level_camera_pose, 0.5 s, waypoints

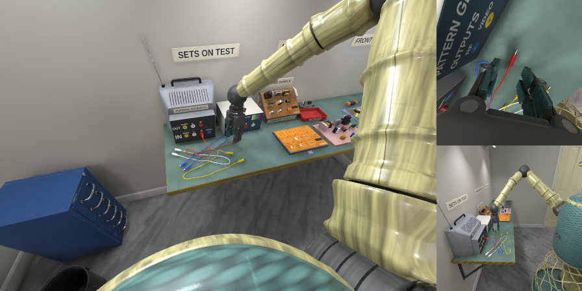R 81 555 630, 0 100 0, 58 0 -82, 44. Camera 613, 0 70 71, 100 0 0
R520639408500600500558500418044

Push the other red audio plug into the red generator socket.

R520641407500600500556500417044
